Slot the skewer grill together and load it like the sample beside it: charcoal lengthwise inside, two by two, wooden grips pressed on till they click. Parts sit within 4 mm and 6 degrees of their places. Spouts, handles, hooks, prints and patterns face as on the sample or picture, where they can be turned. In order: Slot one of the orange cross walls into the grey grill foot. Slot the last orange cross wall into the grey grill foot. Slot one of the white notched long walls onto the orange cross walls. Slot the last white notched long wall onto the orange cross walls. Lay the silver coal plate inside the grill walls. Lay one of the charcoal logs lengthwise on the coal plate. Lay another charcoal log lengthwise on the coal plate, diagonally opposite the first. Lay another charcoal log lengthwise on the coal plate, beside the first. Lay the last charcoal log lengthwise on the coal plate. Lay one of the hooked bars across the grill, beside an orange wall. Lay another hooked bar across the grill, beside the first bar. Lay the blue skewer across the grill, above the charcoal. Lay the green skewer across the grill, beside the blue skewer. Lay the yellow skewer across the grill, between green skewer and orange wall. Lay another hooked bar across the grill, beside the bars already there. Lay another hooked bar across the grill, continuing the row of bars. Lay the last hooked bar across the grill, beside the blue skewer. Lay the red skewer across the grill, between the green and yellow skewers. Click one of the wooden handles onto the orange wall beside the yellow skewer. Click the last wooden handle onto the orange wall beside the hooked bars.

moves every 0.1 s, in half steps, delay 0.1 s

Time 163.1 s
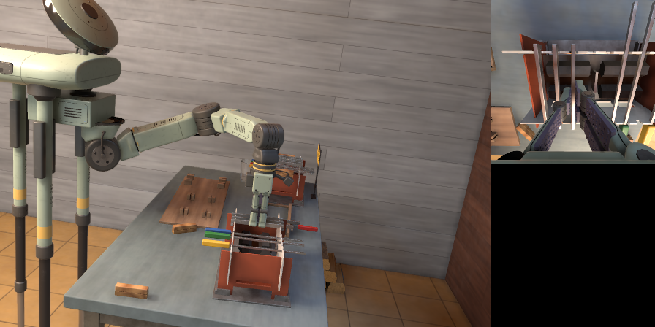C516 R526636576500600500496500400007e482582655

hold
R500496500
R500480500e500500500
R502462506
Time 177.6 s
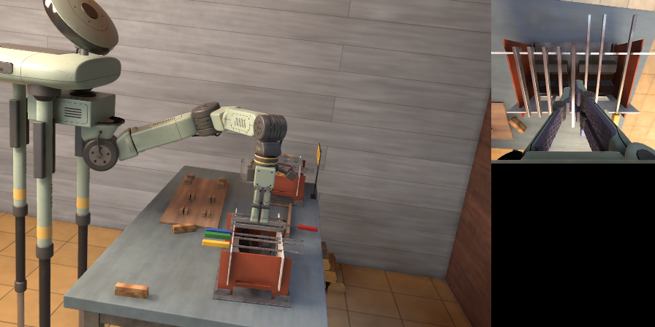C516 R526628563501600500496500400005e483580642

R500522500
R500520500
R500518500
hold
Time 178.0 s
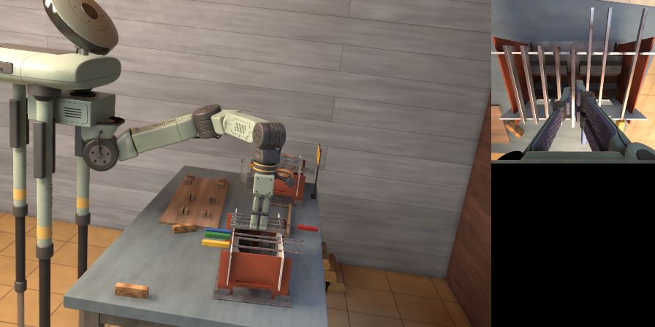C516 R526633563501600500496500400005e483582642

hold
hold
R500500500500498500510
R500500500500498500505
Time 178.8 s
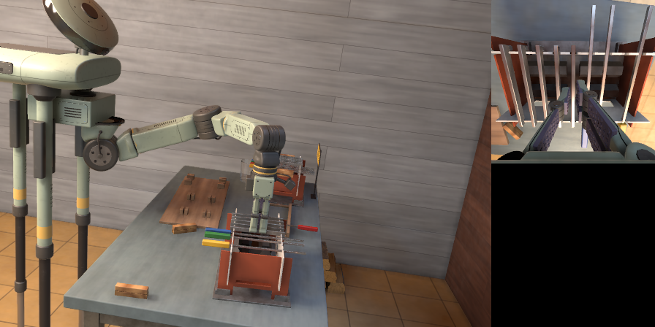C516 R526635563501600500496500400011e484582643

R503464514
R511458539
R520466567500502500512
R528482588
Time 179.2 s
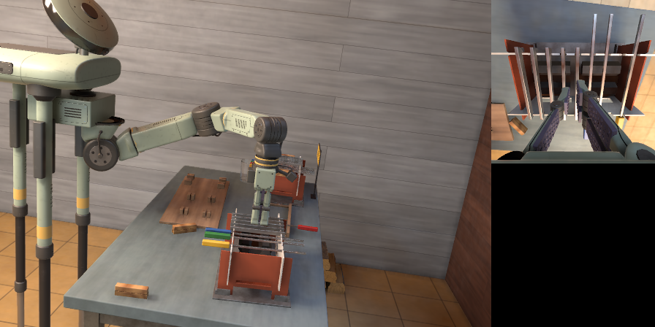C516 R527628566501600500496500400011e482579644

R531498600500504500500
R532506603
R532508602501504502500
R532508603501504502500
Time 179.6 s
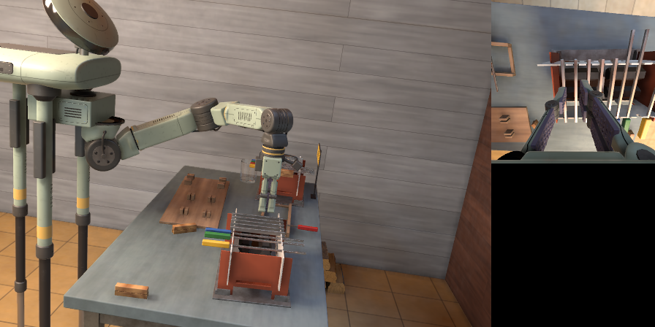C516 R533626586501600499494500400023e480579659

R532508603
R533508605502504499500
R532508602
R532510602500504500500
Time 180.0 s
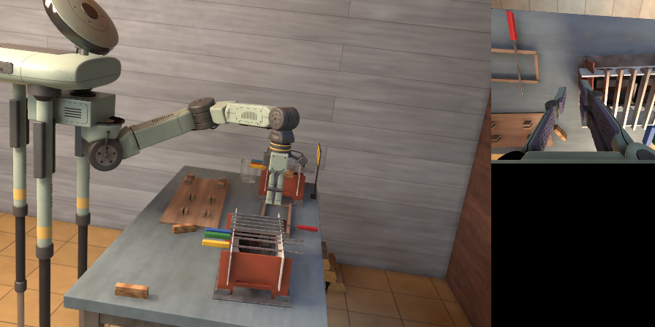C516 R540628608500600500491500400023e477581672

R532516602
R532522602500502500500
R529532594502504499500
R529546590
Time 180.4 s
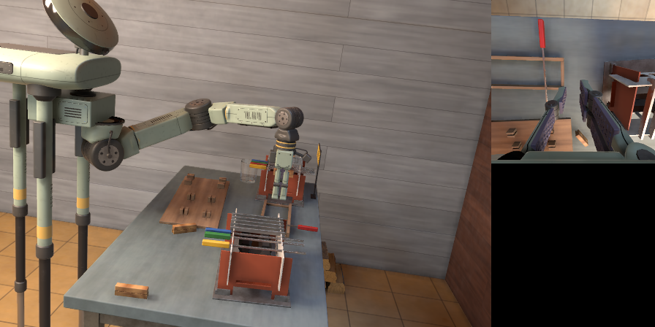C516 R546631630500600499489499401023e473584682

R525562580500504500500
R521574563
R514574540502502499500
R507572523
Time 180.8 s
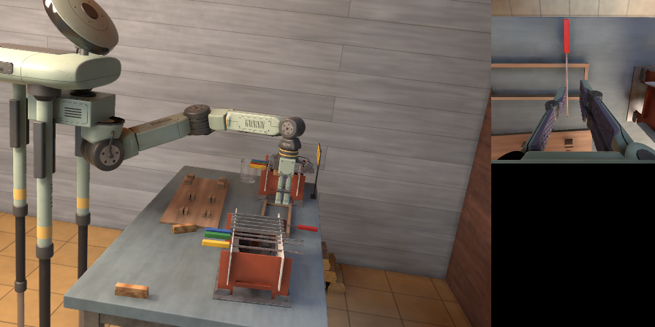C516 R552643646500600499486499401023e472591688

R503554507
R499538503500500500500
R500520500
R500508500
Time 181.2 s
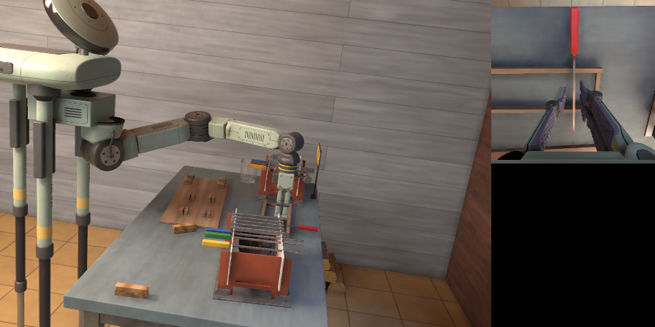C516 R553656649500600500486500401023e472596690

hold
hold
R499516498
R501532497
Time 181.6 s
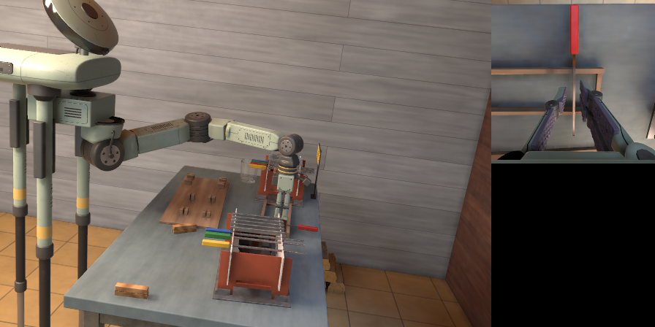C516 R553657649500600500486500401023e472597691

R501538497
R499530498500500500477
R498518501
R500508500
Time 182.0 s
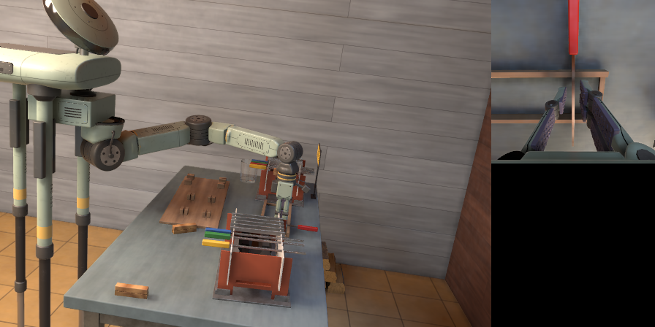C516 R553663649500600500486500401021e472600691

R500504500
hold
hold
R500490500
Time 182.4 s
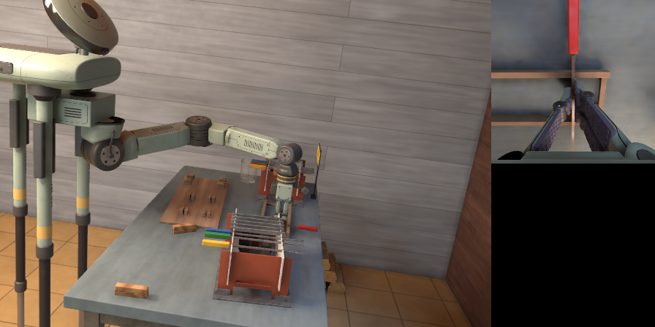C516 R553664649500600500486500401004e472601691

R500474500500502500500e498496501
R500446496500516500500
R498424490500534500500
R494406474500554500500
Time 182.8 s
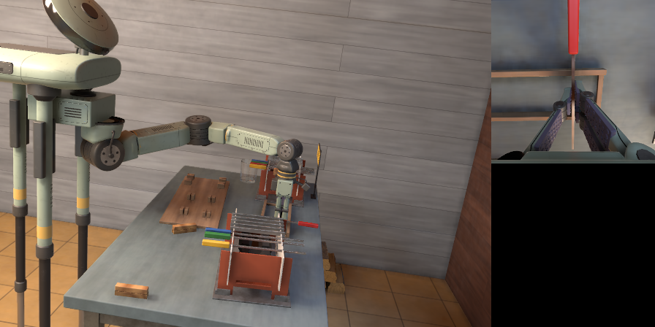C516 R553659649500600500482500402004e472599691

R488406459500570500500
R483414440500576500500
R479426426501576502500
R476440413501578502500
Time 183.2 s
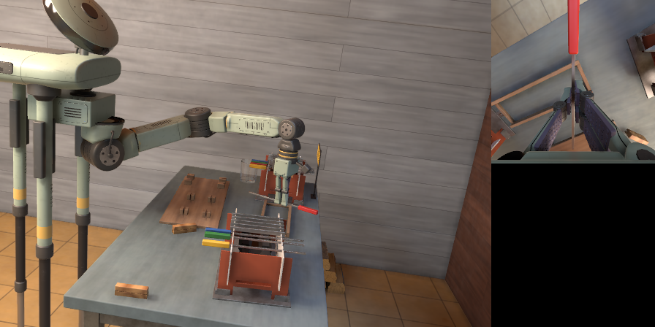C516 R550640641501600500439500421004e473591687

R474454407500576500500
R472464401500576500500
R472472401500576500500
R470480398500578500500
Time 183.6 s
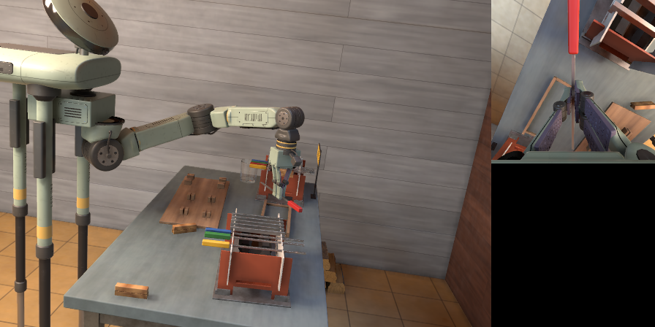C516 R545629621500600500406500466004e477587678

R471486395498578501500
R471490395499576503500
R471494395501576502500
R472494397500576500500
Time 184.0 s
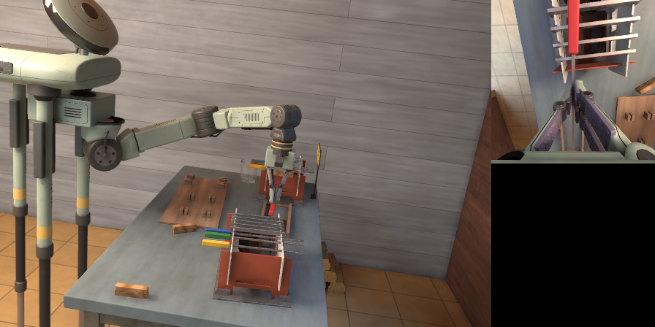C516 R539625599500600500402500522004e481586665

R470492396497578499500
R470492396497576499500
R472494397500576500500
R472494397500576500500
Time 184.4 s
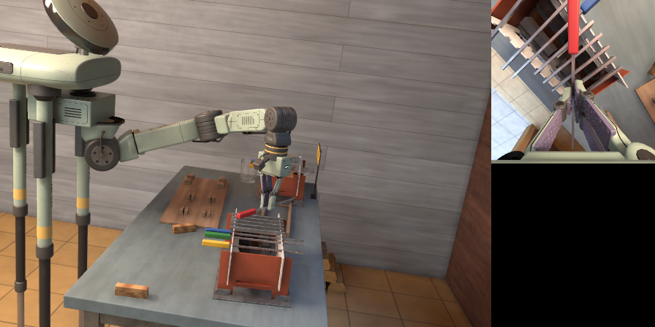C516 R532624577500600500430500571004e485587650

R470494398500576500500
R470498398499576498500
R473506405499568498500
R479522425498550501500
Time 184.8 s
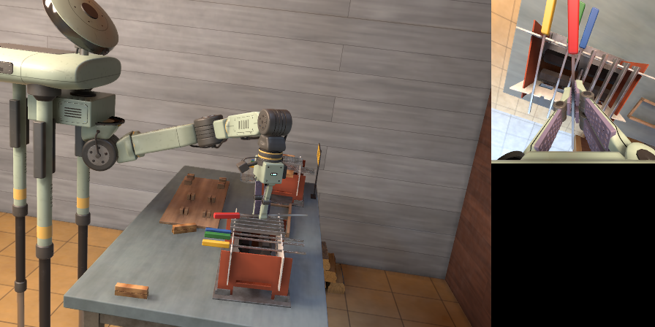C516 R526623555500600501478499598004e485587631

R486536449498530501500
R495538476499514498500
R497528493
R498514501
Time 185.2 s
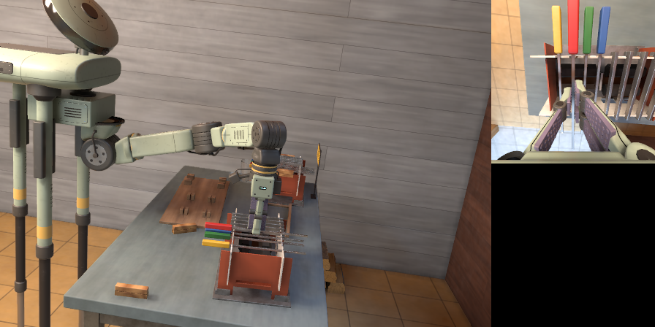C516 R523629543500600500504500600004e485591622

hold
hold
hold
R500508500
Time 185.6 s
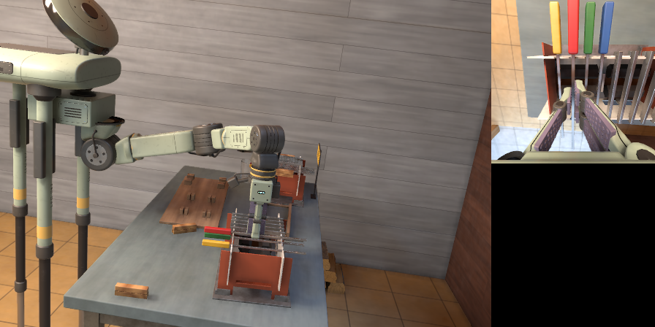C516 R523631543500600500504500600004e485591623

R500518500
R500522500501500502500
R498522501
R498518501
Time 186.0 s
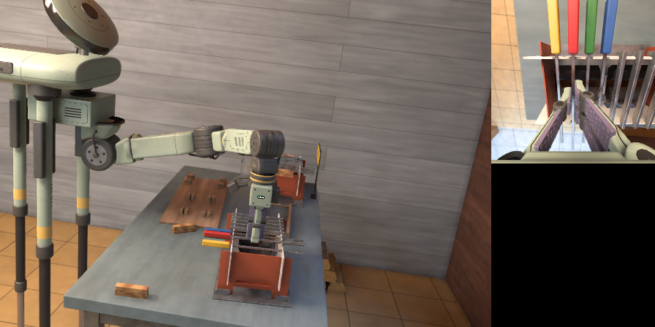C516 R523635543499600500504500600004e485593623

R501516502
hold
R500504500
hold
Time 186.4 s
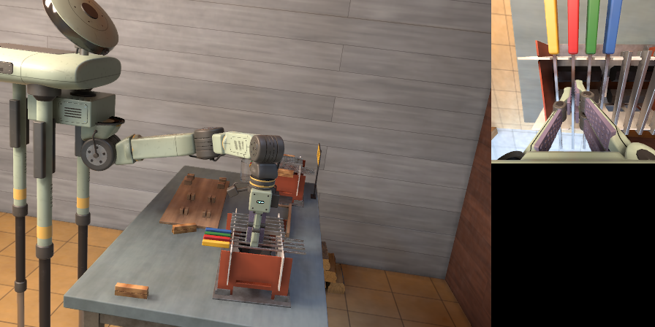C516 R523637544499600500504500600004e486595624

hold
R500500500500500500510
R500500500500500500505
hold
hold
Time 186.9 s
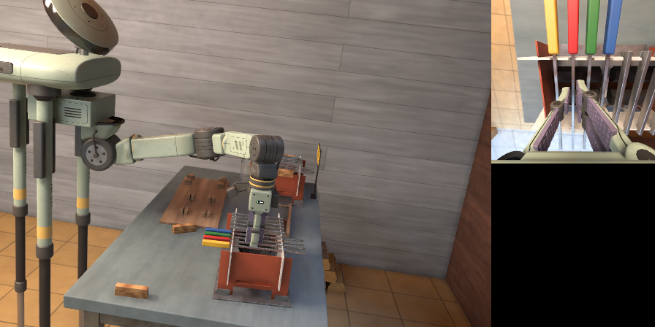C516 R523637544499600500504500600011e486595624

R500496500
R500482500
R495466498500498500500
R473456491500488500500
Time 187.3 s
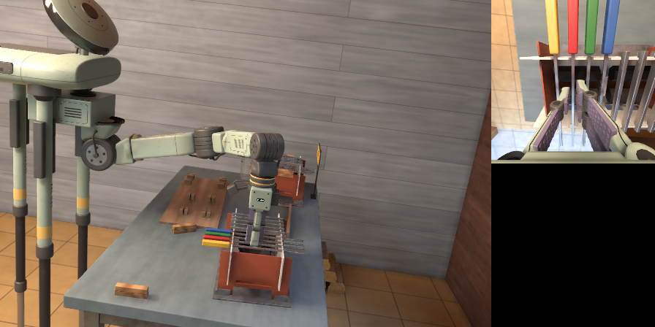C516 R523635544499600500504500600011e486594624

R447454485500474500540
R421466475500460500540
R407482470500450500540
R397494468500446500540
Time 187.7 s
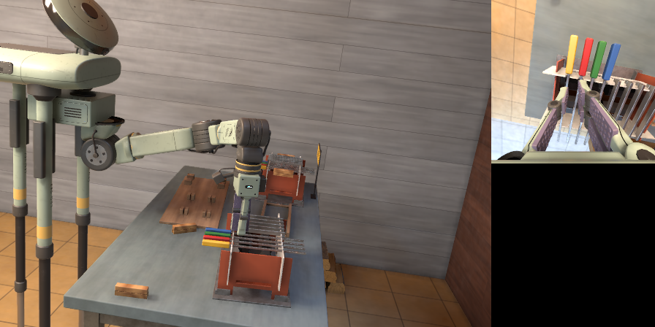C516 R510627540500600500482500598020e484589623

R397498468500444500540
R399500469498446501540
R399502469499446503540
R394506467499444503540
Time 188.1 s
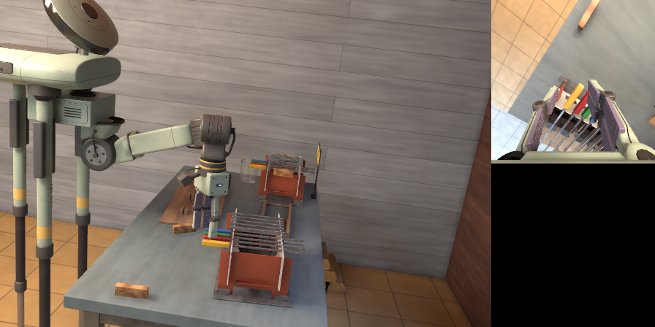C516 R489627533500600500445501584055e483586622

R397510468501444502540
R402518470500444500500
R405530471500444500500
R412546473501446502500
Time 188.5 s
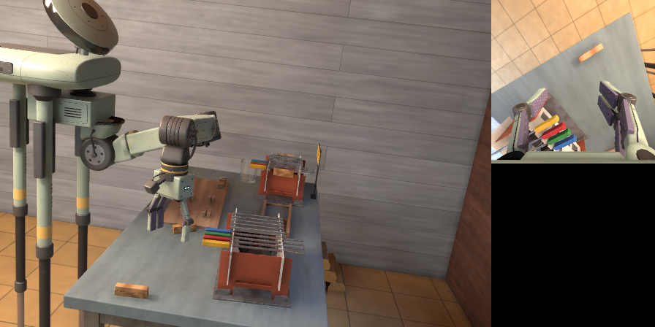C516 R467630526501600500417501555091e480582616

R419562476499446503500
R439576481498448501500
R458584486498452501500
R477578492501466502500
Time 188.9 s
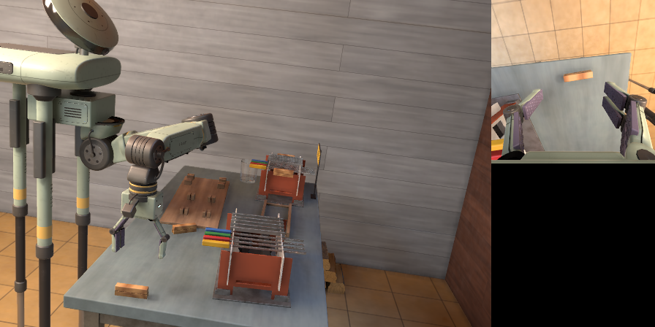C516 R452643522501600500402501520100e478583609

R490566496501480502500
R497546499
R501530502
R501514502
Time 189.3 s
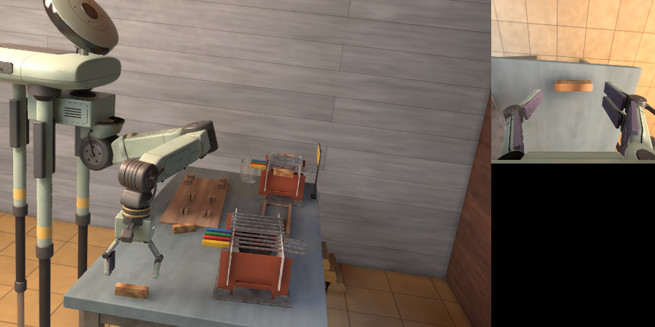C516 R450656521500600500400500507100e479588606

hold
hold
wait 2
R500516500500500500497
R498530501
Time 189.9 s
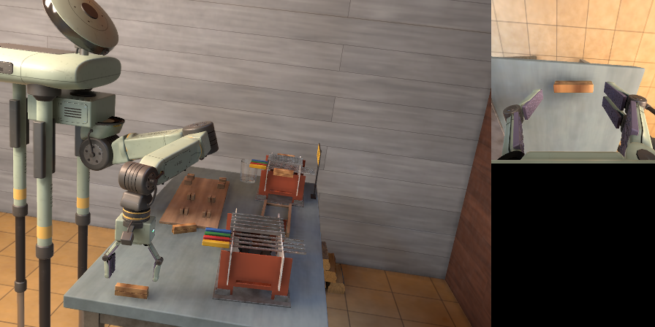C516 R450657521500600500400500507100e479589606

R498536501
R500530500500500500474
R500518500
R500508500
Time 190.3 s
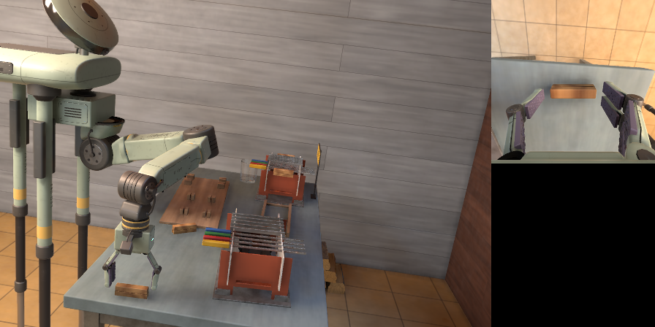C516 R450663521500600500400500507094e480592606

hold
R500502500
hold
hold
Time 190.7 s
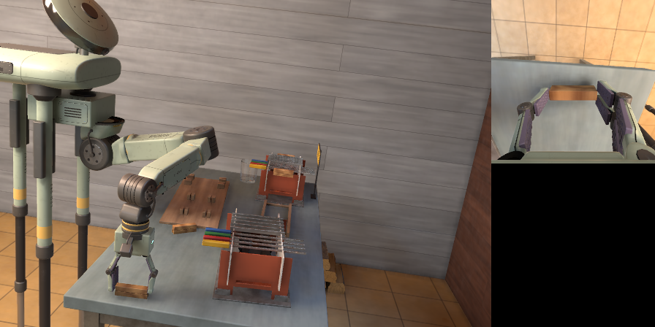C516 R450664521500600500400500507079e480592606

R500484500
R502462499
R511432500
R520412503500498500500
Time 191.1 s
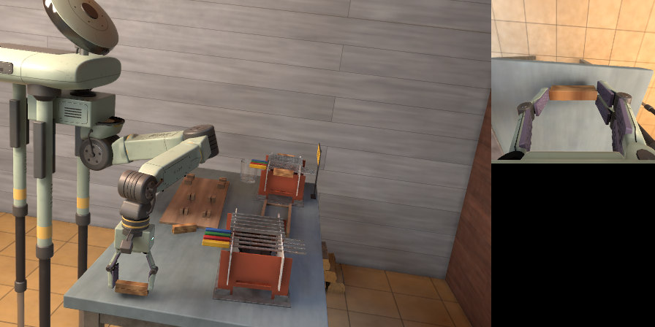C516 R450661521500600500400500507079e480590606

R536404505
R550410506
R565420507
R578432508
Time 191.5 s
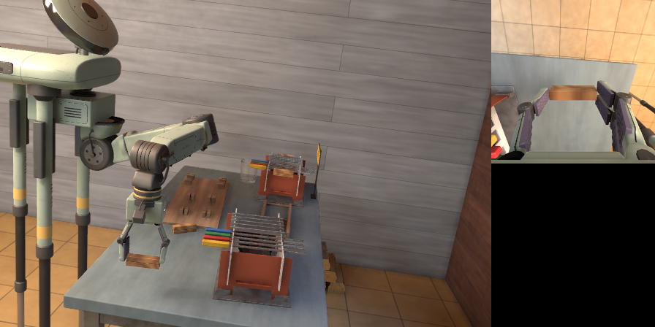C516 R457642522500600500400500506079e478582610

R590446510500498500500
R594456510
R599468512
R603476511
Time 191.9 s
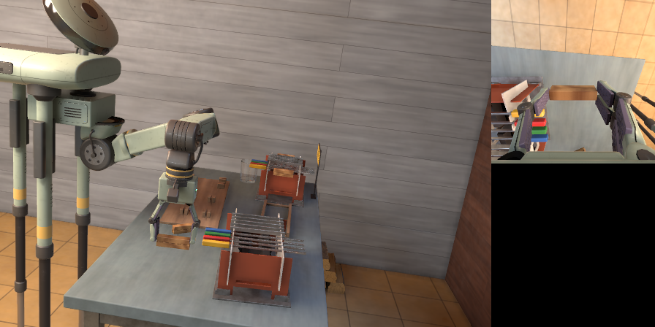C516 R475629524499600500400499505079e478580614

R606482512
R604484513
R603484511499498498500
R603486511
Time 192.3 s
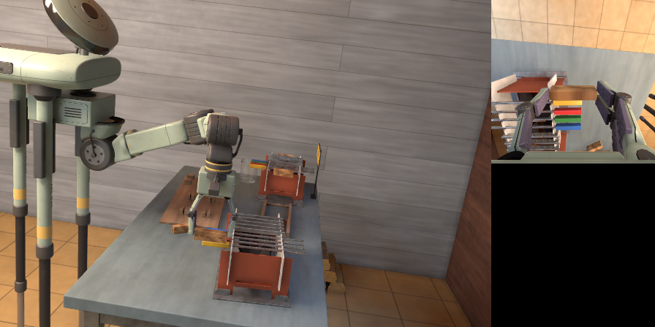C516 R497625527499600500400499505079e479581613

R603492511
R594502510
R571518506
R547532505
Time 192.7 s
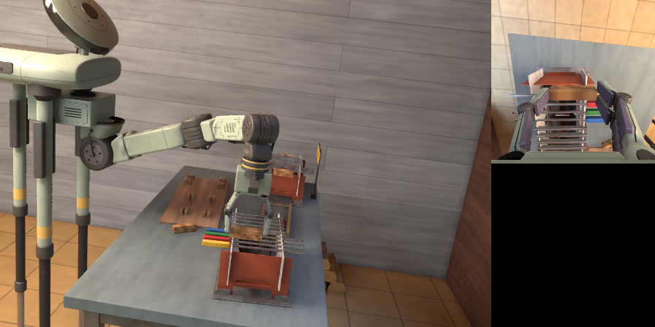C516 R518623529498600499400498504079e477583607

R522536500500500496500
R508528499
R500514500
hold
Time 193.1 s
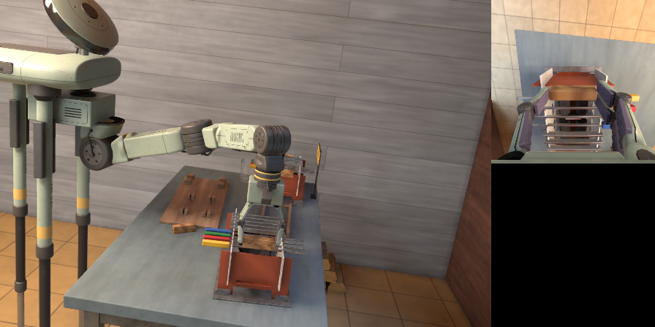C516 R524629530500600500400500504079e478587605

hold
R499500498
R499502498
R500512500
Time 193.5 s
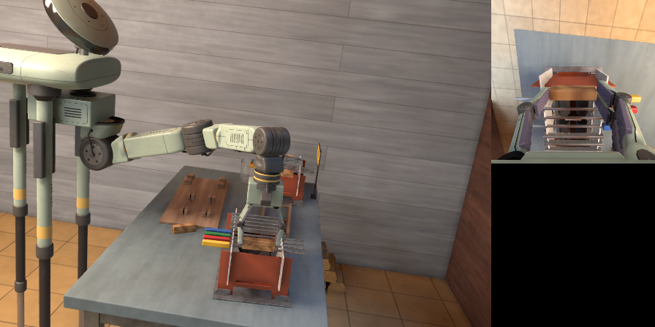C516 R524630530500600500400500504079e478587606

R499522503498500501500
R499526503
R500524500
R500520500
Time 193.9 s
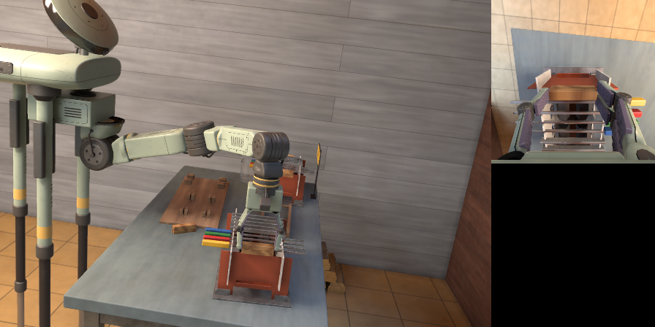C516 R524633530500600499400500504079e480589608

R500518500
R500512500
hold
hold
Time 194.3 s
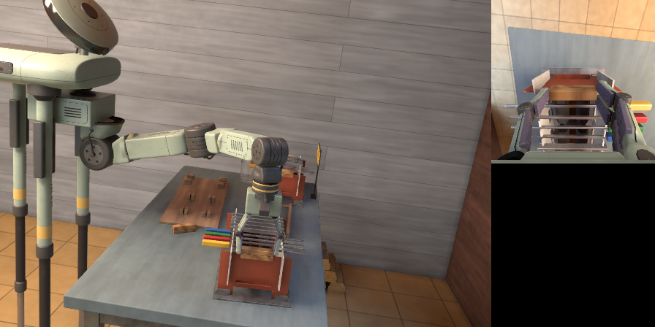C516 R524636530500600499400500504079e480590608

R500514500
R500520500
R500520500
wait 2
R500512500
R500504500
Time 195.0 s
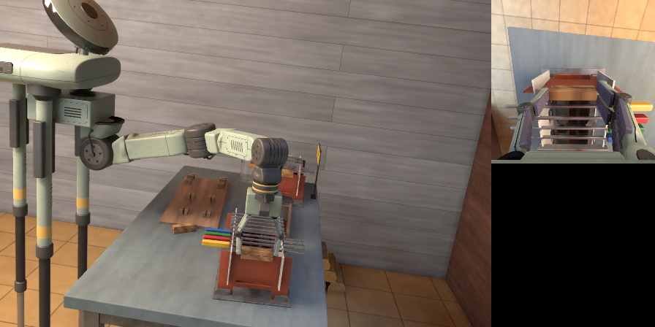C516 R524636530500600499400500504079e480590608

R500502500
R500498500
hold
hold
R500498500500500500510
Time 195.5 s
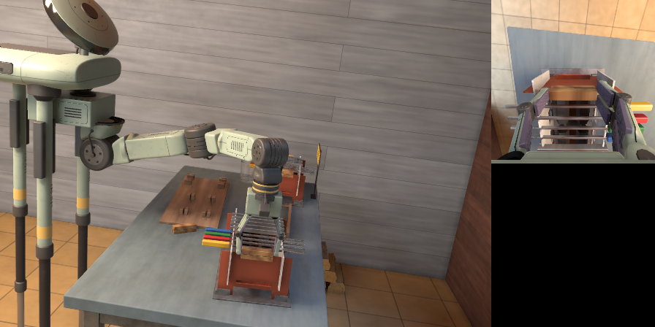C516 R524636530500600499400500504079e480590608

R500498500500500500507
hold
hold
R500494500
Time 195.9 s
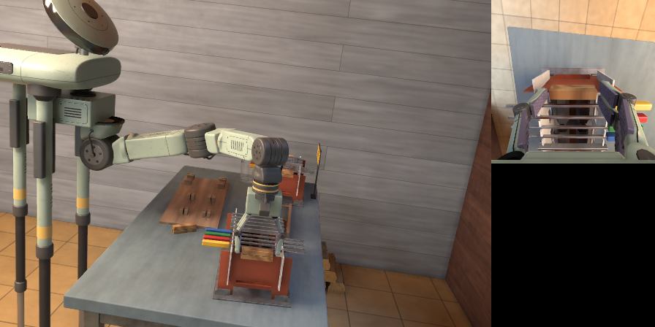C516 R524636530500600499400500504086e480590608

R500482500
R493468514
R480460536500496500500
R467464563500490500514
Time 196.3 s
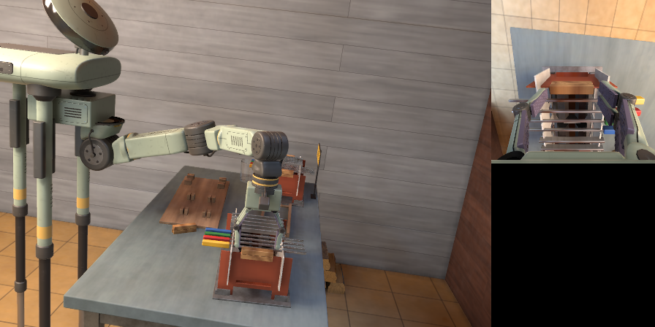C516 R523632532500600499400500504086e480588609

R454478585500486500500
R446494597501486502500
R444502602501484502500
R444506602501484502500
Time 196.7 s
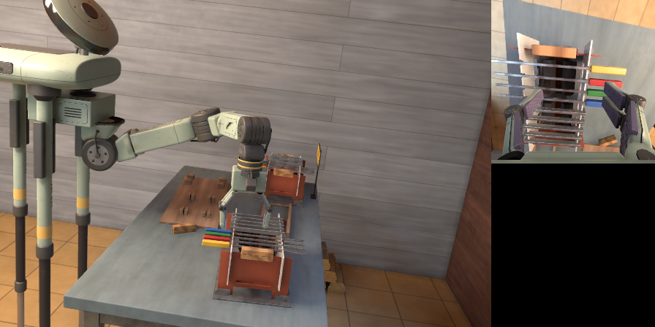C516 R513628549501600499400501494100e483582631

R444506602501484504500
R444506602501484504500
R444506602501484504500e482508606
R443506600501484502500e482526602
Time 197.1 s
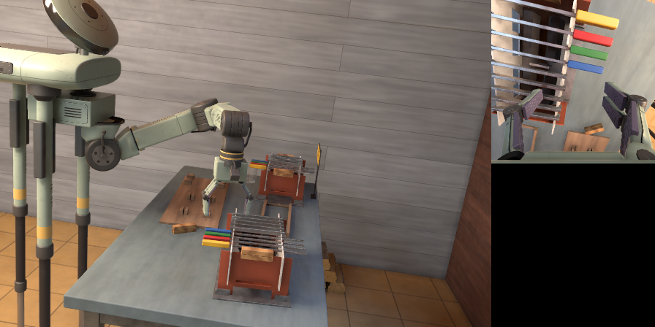C516 R502629571501600499401501483100e481579656

R444506602501484502500e473522601
R444506602501484504500
R444506602501484504500
R444512602501484502500
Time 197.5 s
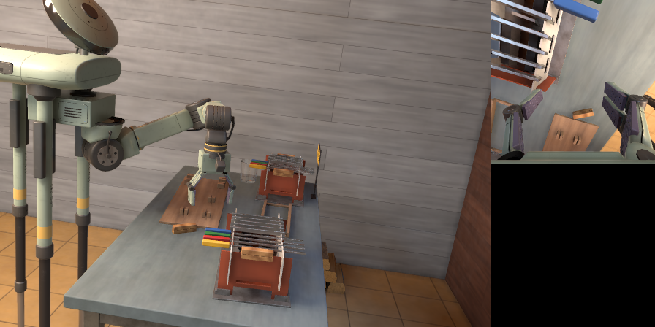C516 R490630592501600499404500472100e475582678

R445518599501484502500
R446526597503484503500
R449538593503484503500
R454556585501484502500e424522580
